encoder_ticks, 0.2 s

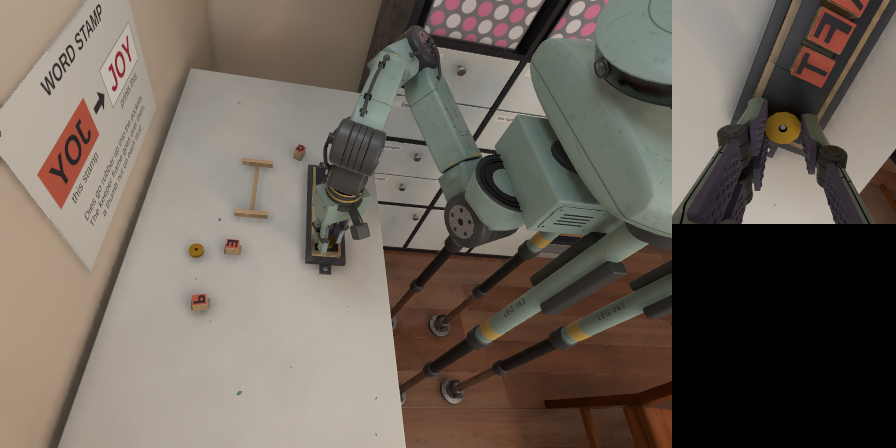R joints 68 110 -66 134 121 -93 137, 524 31 51, 0 -1 -100, -91 -41 0, 25. Torso joints 580. Base. Camera 634 431 658, -16 -57 -80, -98 3 18
2821,3296,1302,3576,3422,991,3612,25,580,0,0,2048

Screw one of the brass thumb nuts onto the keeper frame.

2811,3274,1307,3576,3412,972,3577,40,580,0,0,2048
